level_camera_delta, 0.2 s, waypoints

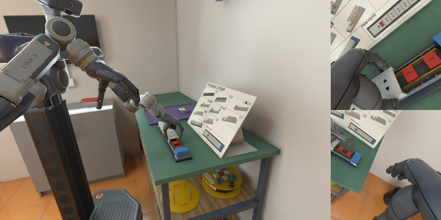R -163 142 503, 0 100 0, 98 0 18, 96, tips 15 -12 123, 21 106 124, 4 106 125, -13 107 122, -28 104 102. L 15 413 758, 0 100 0, -97 0 -25, 50, tips 14 -13 124, 23 -78 125, 6 -78 125, -10 -43 56, -22 -42 51. Base. Camera 454, -2 33 95, 100 6 0

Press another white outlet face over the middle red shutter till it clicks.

R499499500500500500500t500500500 L500497500500500499485t503457487i498521495m499522493r500501500l500500500 B500500500
